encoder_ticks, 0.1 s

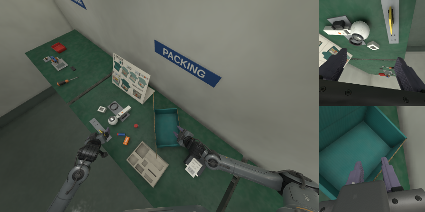R joints 9 54 -68 123 17 -45 8, 383 -139 160, 66 29 -69, 69 -58 42, 38. L joints -33 38 -3 128 6 -59 46, 389 373 194, 63 23 -74, -34 94 0, 94. Torso joints 667. Base. Camera 222 -4 899, 43 -3 -90, -6 -100 0
2154,2665,1269,3449,2245,1536,2139,38,1675,2476,2013,3502,2121,1378,2576,94,667,0,0,2048

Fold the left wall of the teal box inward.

2200,2741,1253,3492,2037,1582,2211,38,1675,2477,2015,3504,2120,1377,2577,94,667,0,0,2048
